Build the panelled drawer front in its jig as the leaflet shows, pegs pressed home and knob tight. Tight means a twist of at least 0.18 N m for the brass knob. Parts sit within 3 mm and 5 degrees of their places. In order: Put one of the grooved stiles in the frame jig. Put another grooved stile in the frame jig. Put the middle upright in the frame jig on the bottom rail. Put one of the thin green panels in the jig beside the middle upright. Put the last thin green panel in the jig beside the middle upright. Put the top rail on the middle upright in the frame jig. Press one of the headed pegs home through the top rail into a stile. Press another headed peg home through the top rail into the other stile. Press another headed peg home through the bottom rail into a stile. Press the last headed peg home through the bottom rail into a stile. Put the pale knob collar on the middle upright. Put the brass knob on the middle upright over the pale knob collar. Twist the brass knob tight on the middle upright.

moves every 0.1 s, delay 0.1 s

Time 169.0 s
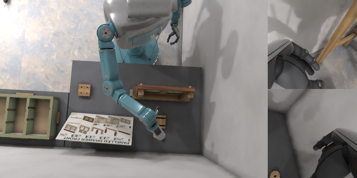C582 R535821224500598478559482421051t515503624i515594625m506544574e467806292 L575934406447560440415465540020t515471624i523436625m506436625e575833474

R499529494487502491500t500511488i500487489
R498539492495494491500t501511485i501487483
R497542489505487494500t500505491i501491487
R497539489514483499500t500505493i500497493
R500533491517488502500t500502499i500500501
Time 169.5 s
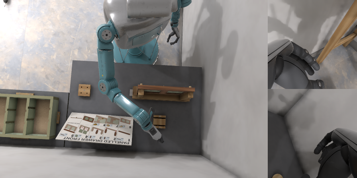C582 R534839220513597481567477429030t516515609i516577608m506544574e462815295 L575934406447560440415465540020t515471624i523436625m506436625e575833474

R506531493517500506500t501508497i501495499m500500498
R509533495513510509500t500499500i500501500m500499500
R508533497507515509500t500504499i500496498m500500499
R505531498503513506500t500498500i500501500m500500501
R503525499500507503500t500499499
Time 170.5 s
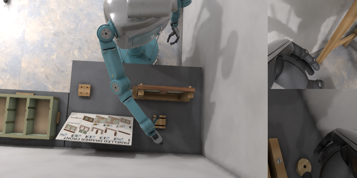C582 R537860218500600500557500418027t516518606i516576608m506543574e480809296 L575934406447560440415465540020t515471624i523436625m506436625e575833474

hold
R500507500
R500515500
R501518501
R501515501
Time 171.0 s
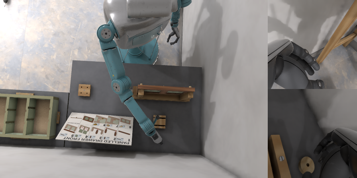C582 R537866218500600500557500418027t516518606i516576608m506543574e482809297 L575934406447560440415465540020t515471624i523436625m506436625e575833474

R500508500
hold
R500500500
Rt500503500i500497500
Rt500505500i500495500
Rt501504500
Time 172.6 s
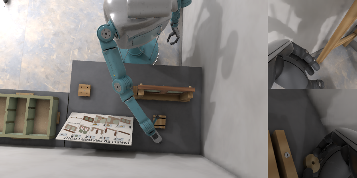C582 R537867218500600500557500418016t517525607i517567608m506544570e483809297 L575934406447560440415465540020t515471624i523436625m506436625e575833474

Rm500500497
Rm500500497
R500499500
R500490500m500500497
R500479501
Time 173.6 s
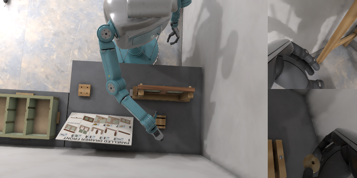C582 R533842228485599494569507428015t517525606i517567608m506544565e471809294 L575934406447560440415465540020t515471624i523436625m506436625e575833474

R489452533498485515500
R490452534498485516500
R492452535498485516500
R494453536498485516500
R497453537497485517500
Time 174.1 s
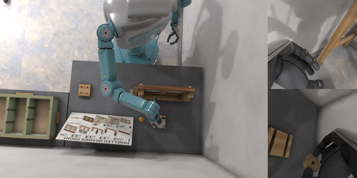C582 R528819244464592483581522446015t517525606i517567608m506544565e467800290 L575934406447560440415465540020t515471624i523436625m506436625e575833474

R502454539496486518500e510464495
R506456541494487519500e510450495
R510458543493488519500e512443499
R513460543492489519500e518441505
R518463544491490519500e527440512
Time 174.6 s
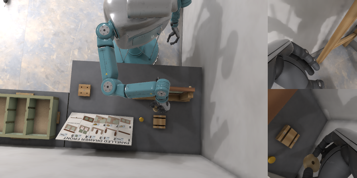C582 R531796265443572461581544461015t517525606i517567608m506544565e473775289 L575934406447560440415465540020t515471624i523436625m506436625e575833474

R521466545490490519500e532445518
R523471546489489519500e536448525 Le500499501
R524477547487488519500e536450532
R522489546486486518500e531458533
R519504544487483517500e527466533
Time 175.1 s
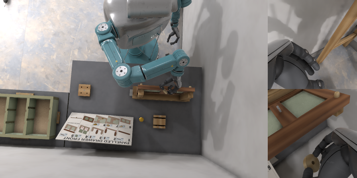C582 R542781288434538435570561465015t517525606i517567608m506544565e490749303 L575934406447560440415465540020t515471624i523436625m506436625e575833474

R513521537488479515500e520475528
R508534532490477512500e516496513
R502547525492476510500e514525493
R499555519493476508500e514545483
R498559514494476506500e509553480
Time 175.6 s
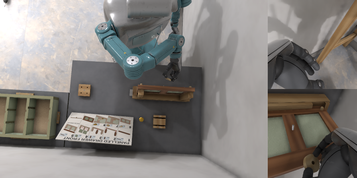C582 R546799302462510408567571480015t517525606i517567608m506544565e499752307 L575934406447560440415465540020t515471624i523436625m506436625e575833474

R497558512495477506500e506551484
R496553505495479506500e502535490
R497545497495482505500e498518493
R498527488497489503500e494502495
R498511484e492493497
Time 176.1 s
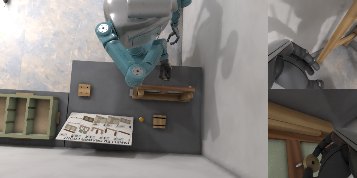C582 R546824303494499400564576496015t517525606i517567608m506544565e500768302 L575934406447560440415465540020t515471624i523436625m506436625e575833474

R499501488e492493497
R500499495501500500500
hold
hold
hold
R499500498
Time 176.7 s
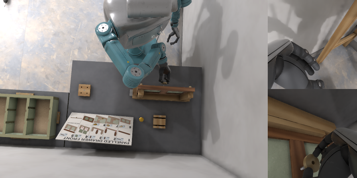C582 R546824300495500400564577497015t517525606i517567608m506544565e498766301 L575934406447560440415465540020t515471624i523436625m506436625e575833474

R499499496499500500500
R499499494
R499499494
R499500494
R499500494t498501499i501495498m500501499
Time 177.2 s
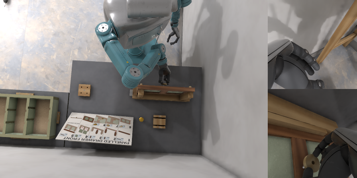C582 R546823297495499400564576496015t517525606i517567608m506544565e496765300 L575934406447560440415465540020t515471624i523436625m506436625e575833474

R500500494
R500500495
R500500495
R500500494
R500500494
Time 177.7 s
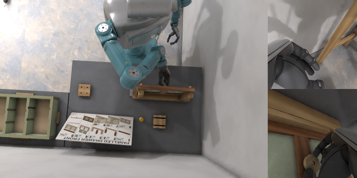C582 R546824294495499400564577496016t516525606i517567608m506545564e494765299 L575934406447560440415465540020t515471624i523436625m506436625e575833474

R500500495
R500500495
R499500495
R499500496
hold
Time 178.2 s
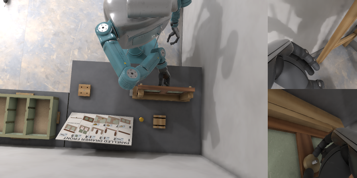C582 R545824292495499400564576496016t516525606i517567608m506545564e493765298 L575934406447560440415465540020t515471624i523436625m506436625e575833474

hold
Rt500501500i500497499
Ri500499500
Rt500499500i500501500
Rt500498500i500501500
Rt500497500i500502500
Ri500503500
Rt499497499
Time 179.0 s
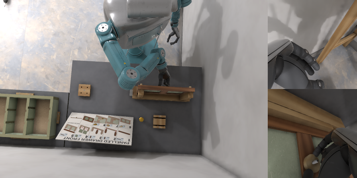C582 R545824291495499400564577496019t516522607i517568607m506545564e492765298 L575934406447560440415465540020t515471624i523436625m506436625e575833474

Rt499498500i499503501
Rt499498500i499504501
R500500501t500496501i498510501m500499504
R501500502i499511500m500500506
Rt501498500i499509500m500500506
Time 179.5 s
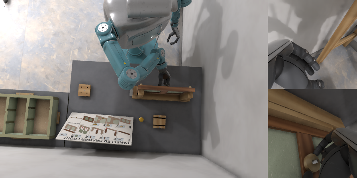C582 R545824292495499400564576496027t515518607i516576608m506544566e493765298 L575934406447560440415465540020t515471624i523436625m506436625e575833474

Ri500502500m500500506
Ri500497500
hold
Ri500497500m500500501
hold
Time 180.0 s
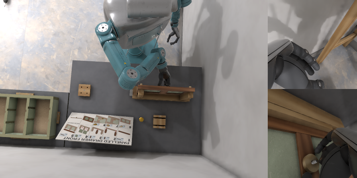C582 R545824292495499400564576496029t516517607i516578608m506544573e493765298 L575934406447560440415465540020t515471624i523436625m506436625e575833474

Rm500500501
hold
hold
hold
hold
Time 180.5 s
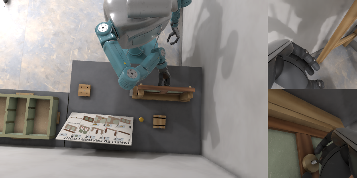C582 R545824292495499400564577496029t516517607i516577608m506544574e493765298 L575934406447560440415465540020t515471624i523436625m506436625e575833474

hold
hold
hold
hold
hold
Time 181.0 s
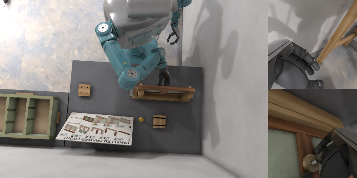C582 R545824292495499400564576496029t516517607i516577608m506544574e493765298 L575934406447560440415465540020t515471624i523436625m506436625e575833474

R500500510
R501498520
R503491523502500498500
R505480519504501495500
R506465512507503491500
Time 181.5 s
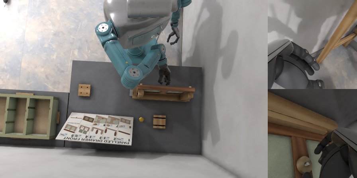C582 R547820300495502400567574498029t516517607i516577608m506544574e496764300 L575934406447560440415465540020t515471624i523436625m506436625e575833474

R508452505510505488500
R508443498512506486500e475474497 Le500501500
R508441493512505484500e470475496
R504442484511505482500
R500445475510505480500
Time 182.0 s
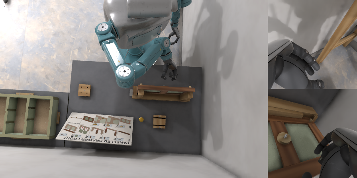C582 R550792299489525404584554505029t516517607i516577608m506544574e483753298 L575934406447560440415465540020t515471624i523436625m506436625e575833474

R496450466509504478500
R493454461508503477500
R491459456507504478500
R489463454505504478500
R486465453504504478500e461511496
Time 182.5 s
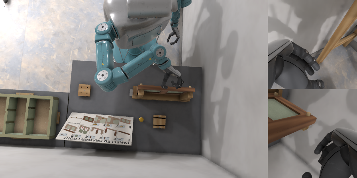C582 R547771281495541409598520504029t516517607i516577608m506544574e460755293 L575934406447560440415465540020t515471624i523436625m506436625e575833474

R483467453504505478500e466511498
R481468453504507479500e472508500
R479470453503509480500
R476472453502511481500
R473476454502512482500
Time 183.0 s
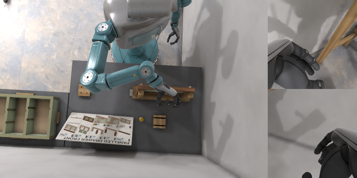C582 R538754256501548412598482491029t516517607i516577608m506544574e445760293 L575934406447560440415465540020t515471624i523436625m506436625e575833474

R474478459501512483500
R476481464501511486500
R482485473501508489500
R488490482500506493500
R494495491500503496500
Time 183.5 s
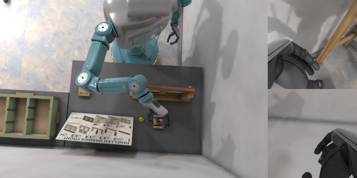C582 R526745237498551414587459473029t516517607i516577608m506544574e442763293 L575934406447560440415465540020t515471624i523436625m506436625e575833474

R499498497500501499500
hold
hold
B500499499
B498494494
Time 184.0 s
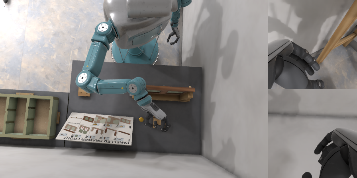C582 R525744236497551414586457472029t516517607i516577608m506544574e442762293 L575934406447560440415465540020t515471624i523436625m506436625e575833474

B496484484
R497500500 B492473473
B489462463
B486453454
B483447446
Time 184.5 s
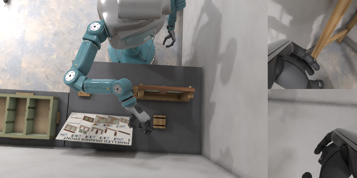C582 R495744232489551415583457464029t516517607i516577608m506544574e412762297 L560934397442560445419465548020t515471624i523436625m506436625e565833462

B481442441
B480439438
B479438437
B480439438
B481443442
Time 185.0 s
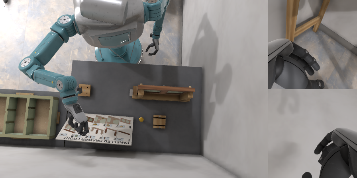C582 R412744236468551420571457444029t516517607i516577608m506544574e354763318 L517934379430560461434465566020t515471624i523436625m506436625e540833443

B483448448
B486455455
B490464463
B493475473
B496486485
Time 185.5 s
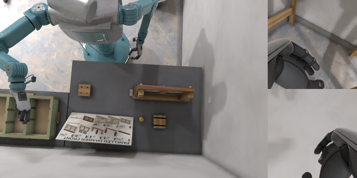C582 R364744249457551426562457434029t516517607i516577608m506544574e317763339 L489933374425560472444465575020t515471624i523436625m506436625e521833433

hold
hold
hold
hold
hold
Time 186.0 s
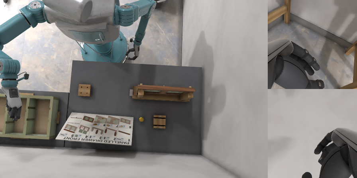C582 R360744250456551427561457433029t516517607i516577608m506544574e316763341 L487934374424560473446465576020t515471624i523436625m506436625e521833433

hold
hold
L499490499496501501500t500505500i500495500m500495500
L497479497492503501500t500510500i500489500m500489500
L495466495487505502500t500512500i500488500m500488500
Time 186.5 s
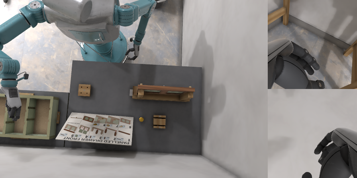C582 R360744251455551427561457433029t516517607i516577608m506544574e316762341 L486929373423558472447469579029t515475624i523431625m506431625e521831434

L494457493483506503500
L493450492480507504500
L492445491478507505500
L491443491477508505500
L492443491477508505500
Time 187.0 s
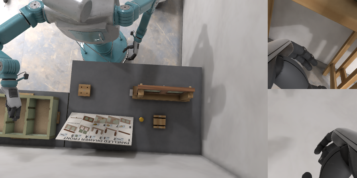C582 R360744251455551427561457433029t516517607i516577608m506544574e316763341 L482903369416541464459496591045t515484624i523423625m506423625e527822438

L492443490477508505500
L492444489477508505500
L492444485479507504500e509490499
L493445481480506502500
L494448475483504500500
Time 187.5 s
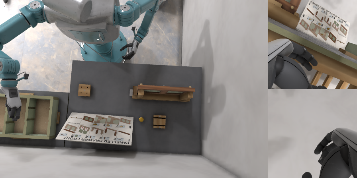C582 R360744251455551427561457433029t516517607i516577608m506544574e316762341 L478872362410522464471530591045t515484624i523423625m506423625e533815438

L494451468486502498500
L495457461490498495500
L497463455493495492500
L500472449498491489500
L501481445503488486500
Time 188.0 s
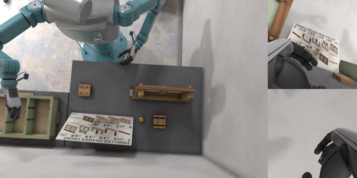C582 R360744251455551427561457433029t516517607i516577608m506544574e316762341 L476852340414527456472547584046t515484624i523423625m506423625e535816436

L502489443507485484500
L503496443510484483500
L504502443512482483500
L505505442513481483500e457558462
L505507441514480482500e455557446
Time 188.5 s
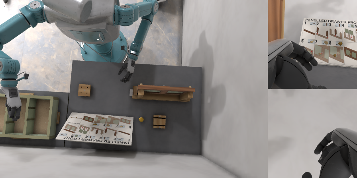C582 R360744251455551427561457433029t516517607i516577608m506544574e316762341 L479851309441558443462542582046t515484624i523423625m506423625e520839425

L507506441514480482500e455550432
L508505442515480484500e454540422
L509503443516480485500e464525414
L511501444517479487500e476509410
L515498445517478488500e487494409
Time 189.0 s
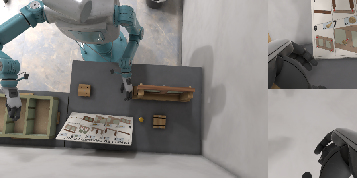C582 R360744251455551427561457433029t516517607i516577608m506544574e316762341 L485854279482584449444533576046t515484624i523423625m506423625e501856384

L519495448517478491500e494482413
L524491452517477494500e494473419
L529487458517477499500e495465427
L532484464517477502500e497459435
L535483468516477504500e495454442
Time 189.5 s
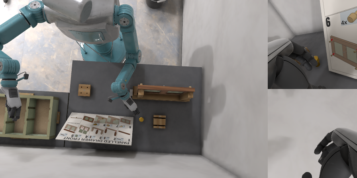C582 R360744251455551427561457433029t516517607i516577608m506544574e316762341 L501849255504598479416514552046t515484624i523423625m506423625e498841344

L535485470516477505500e492450448
L532492474514479505500
L527500478511483504500
L515510487506490502500
L506515495502496501500
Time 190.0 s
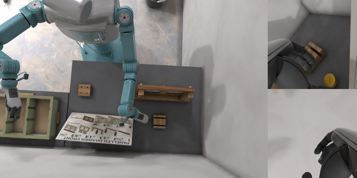C582 R360744250455551427561457433029t516517607i516577608m506544574e316762341 L514848245500600500404500527046t515484624i523423625m506423625e495818323

L501513500
hold
hold
hold
L498507499
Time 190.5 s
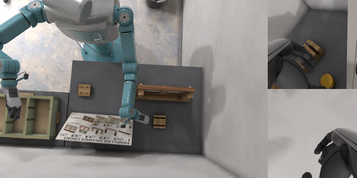C582 R360744251455551427561457433029t516517607i516577608m506544574e316762341 L514851245500600500403500526046t515484624i523423625m506423625e494818324

L496513498500501499500
L496515498
L497513499
L499512500
L500511500
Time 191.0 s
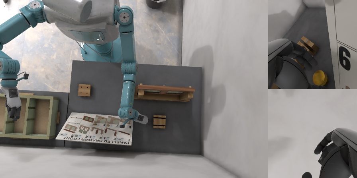C582 R360744251455551427561457433029t516517607i516577608m506544574e316762341 L512858245501600500404501527046t515484624i523423625m506423625e493820324

L500507500
hold
hold
Lt500496500i500502500m500503500
Lt500494500i500504500m500505500
Lm500505500
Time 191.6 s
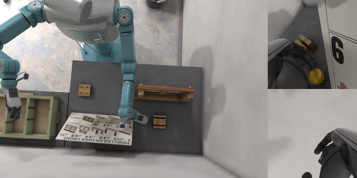C582 R360744251455551427561457433029t516517607i516577608m506544574e316762341 L512859245501600500404501527040t515481624i523425625m506425625e493820325

Lt500496500i500504500m500505500
Lt500496500i500504500m500505500
Li500504500m500505500
Lt500496500i500504500m500505500
Lt500496500i500504500m500505500
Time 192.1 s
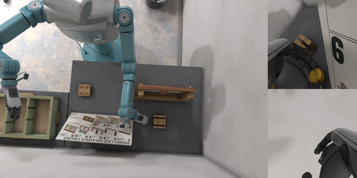C582 R360744251455551427561457433029t516517607i516577608m506544574e316762341 L512859245501600500404501527028t515475624i523431625m506433625e493820325

Lt500496500i500504500m500505500
Lt500501500i500504500m500500499
Lt500499500i500499500m500502499
Lt501493499i500501500m500504499
Lt501488497i500502499m500506498
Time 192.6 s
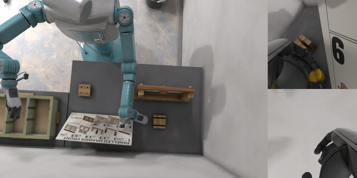C582 R360744251455551427561457433029t516517607i516577608m506544574e316762341 L512859245501600500404501527025t515474625i524434625m506434625e493820325

Lt501487497i500505499m500506498
Lm500507498
Li499505499
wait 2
L496493505t500490498i499504499
L491484511t500491498m500506498
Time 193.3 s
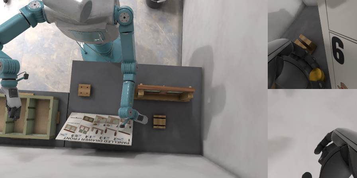C582 R360744251455551427561457433029t516517607i516577608m506544574e316762341 L512859245501600500404501527023t515473624i524434625m506435626e493821325

L486474517i500503499
L482465521498500500500t500489497i500504499
L481455519492499499500t501487497m499507497
L483448514486498498500t501486497i499505499m499508497
L485445509481498498500
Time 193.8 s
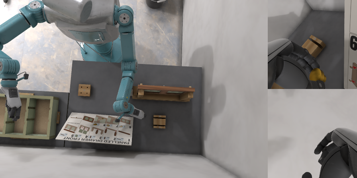C582 R360744251455551427561457433029t516517607i516577608m506544574e316762341 L504841253502600491404504526023t515473624i524435625m506435626e492827329

L486444506478498497500e500501500
L488444505476497496500e501499499
L492444505475497496500
L502448509474499496500
L513453514473500496500
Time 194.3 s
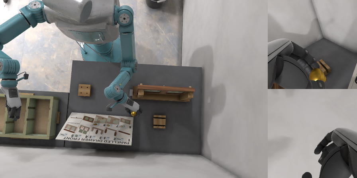C582 R360744251455551427561457433029t516517607i516577608m506544574e316762341 L499811255509587451403519517023t515473625i524435625m506435626e493828329

L525460519472502496500
L534466523473503496500e523522525
L542473527475504496500e525525532
L546478528477504495500e532524538
L548483528479504495500e537521545
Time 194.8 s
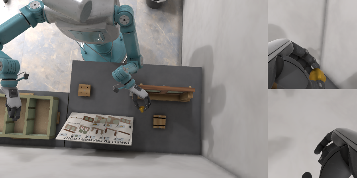C582 R360744250456551427561457433029t516517607i516577608m506544574e316763341 L518791267510550414406534509023t515473625i524435625m506435626e507839344

L549486528480504495500e536518551
L550489529481505496500e533516556
L550492530482505496500t500491497i499503499m500506498e527513560
L550495531482505496500e518511561
L549498533482505496500e509509561
